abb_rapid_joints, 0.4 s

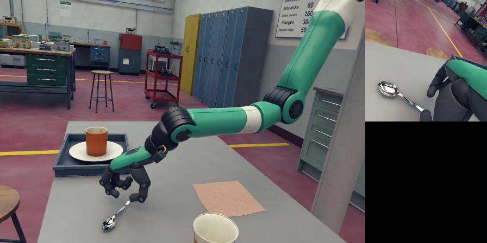R joints -11 18 72 -28 -64 51, 722 47 27, 0 0 -100, 83 -55 0, 16, tips 24 32 133, 26 84 135, 9 55 93. Camera 811 687 457, -33 -90 -29, -94 31 10
MoveAbsJ [-10.5,18.2,71.6,-27.5,-64.1,50.5], vmax, fine, tool0;
g_MoveTo 16.4;
Set_thumb [24.4,32.3,133.1];
Set_index [25.6,83.6,134.8];
Set_middle [8.5,54.5,92.7];

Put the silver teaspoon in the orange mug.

MoveAbsJ [-10.5,18.5,68.8,-28.1,-61.9,51.8], vmax, fine, tool0;
Set_thumb [24.3,32.5,133.0];
Set_index [25.6,83.8,134.9];
Set_middle [8.6,54.7,92.5];
